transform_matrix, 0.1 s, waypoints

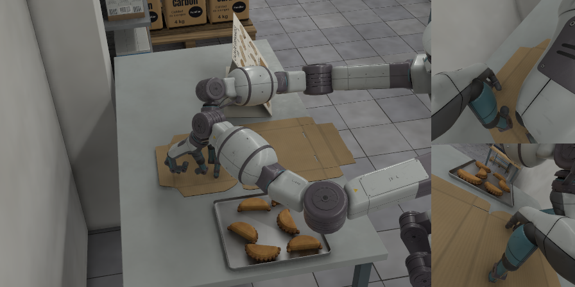R 882 6 17, 0 1 -100, -8 100 1, 85, tips 22 -15 151, 22 127 153, 8 54 93. L 969 94 26, -10 1 -99, -99 10 10, 30, tips 24 -23 134, 24 -93 136, 8 -54 93. Base. Camera 626 1461 1195, 14 -79 -60, -99 -14 -5
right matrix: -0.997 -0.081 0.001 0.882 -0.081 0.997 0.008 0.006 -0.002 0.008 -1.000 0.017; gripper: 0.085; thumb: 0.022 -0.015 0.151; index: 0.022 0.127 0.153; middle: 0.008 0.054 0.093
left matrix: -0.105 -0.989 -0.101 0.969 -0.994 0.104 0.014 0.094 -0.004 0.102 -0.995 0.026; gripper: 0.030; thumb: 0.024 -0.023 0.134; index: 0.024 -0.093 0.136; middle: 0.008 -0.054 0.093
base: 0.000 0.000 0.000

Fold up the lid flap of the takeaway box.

right matrix: -0.997 -0.072 -0.003 0.886 -0.072 0.997 0.009 0.004 0.002 0.009 -1.000 -0.007; gripper: 0.070; thumb: 0.017 -0.007 0.152; index: 0.020 0.111 0.157
left matrix: -0.099 -0.990 -0.104 0.975 -0.995 0.098 0.012 0.094 -0.002 0.104 -0.995 0.019; gripper: 0.031; index: 0.025 -0.093 0.136
